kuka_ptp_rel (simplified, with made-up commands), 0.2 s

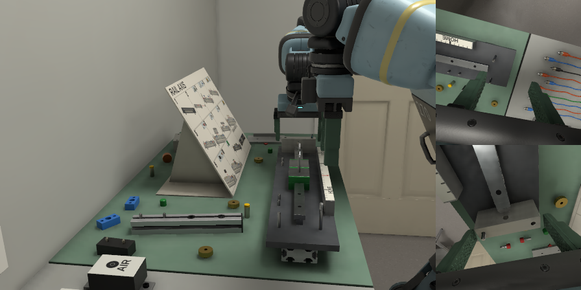R joints 129 20 -105 112 -82 96 -1, 410 -111 955, 0 -34 -94, 100 0 0, 102. L joints 123 79 -75 123 -75 108 -132, 369 380 1067, 0 0 -100, -1 100 0, 65. Torso joints 418. Base. Camera 427 1033 1268, 17 -94 -28, -98 -17 -3

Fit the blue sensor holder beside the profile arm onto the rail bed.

R: PTP_REL {A1 2.42, A2 3.14, A3 2.19, A4 1.91, A5 2.32, A6 1.59, A7 -1.24}
L: PTP_REL {A1 0.01, A2 -0.08, A3 0.00, A4 0.00, A5 0.01, A6 0.02, A7 0.08}
